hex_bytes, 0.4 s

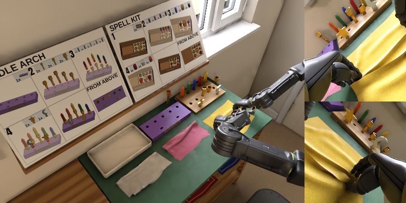R 492 1078 951, 0 100 0, -65 0 76, 23, tips 13 22 105, 18 57 106, 4 56 105, -11 56 103, -23 58 92. L 367 1078 844, 0 100 0, 65 0 -76, 0, tips 11 -45 103, 18 -41 105, 3 -42 105, -11 -38 102, -24 -40 92. Base. Camera 1091, 0 72 70, 100 0 0

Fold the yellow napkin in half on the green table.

800800800800800800C2180C83F7E77FF800801800800800800800800800800800800800800800800800FFF800800800800800800800800800800800800800800800800800800
